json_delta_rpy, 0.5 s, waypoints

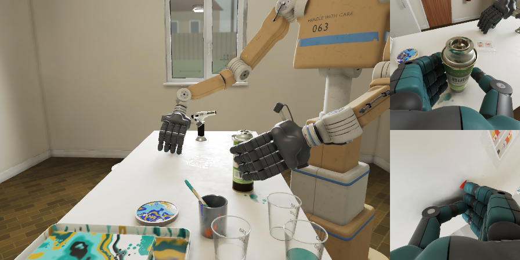R 567 -470 12, 49 27 -83, 55 64 53, 0, tips 0 15 162, 43 32 183, 14 32 183, -14 32 183, -43 32 183. L 621 12 104, 33 -82 -47, -93 -37 0, 59, tips 0 52 180, 43 -32 183, 14 -33 183, -14 -32 183, -43 -32 183. Camera 1227 492 365, -62 -75 -22, -77 64 -1

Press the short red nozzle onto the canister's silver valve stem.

{"right": {"position": {"x": -1.7, "y": 10.1, "z": 24.3}, "rotation": {"roll": 1.6, "pitch": -0.5, "yaw": -11.3}, "thumb": {"thumb_x": 0.0, "thumb_y": 0.4, "thumb_z": -0.4}, "index": {"index_x": 0.0, "index_y": -0.6, "index_z": 0.5}, "middle": {"middle_x": 0.0, "middle_y": -0.6, "middle_z": 0.5}, "ring": {"ring_x": 0.0, "ring_y": -0.6, "ring_z": 0.5}, "little": {"little_x": 0.0, "little_y": -0.6, "little_z": 0.5}}, "left": {"position": {"x": -0.1, "y": 0.1, "z": -0.3}, "rotation": {"roll": 0.0, "pitch": -0.1, "yaw": -0.1}, "grip": 0.28, "thumb": {"thumb_x": 0.0, "thumb_y": -16.4, "thumb_z": -1.5}, "index": {"index_x": 0.0, "index_y": 7.8, "index_z": -2.1}, "middle": {"middle_x": 0.0, "middle_y": 7.8, "middle_z": -2.1}, "ring": {"ring_x": 0.0, "ring_y": 7.8, "ring_z": -2.1}, "little": {"little_x": 0.0, "little_y": 7.7, "little_z": -2.1}}}
